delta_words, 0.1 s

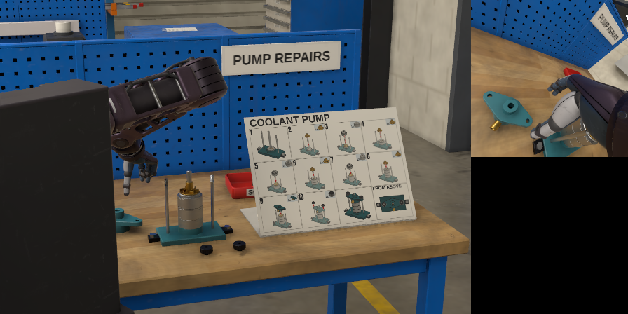R -244 585 1668, -10 99 11, 39 -6 92, 75, tips 12 -5 104, 20 83 105, 5 83 105, -8 34 56, -18 33 50. Base. Camera 712, 0 30 96, 100 0 0

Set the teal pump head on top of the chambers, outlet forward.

R left 23 down 18 away 10 tipnear 2 ccw 8 tipright 3t500500500i500500500m500500500r500500500l500500500 B500500500
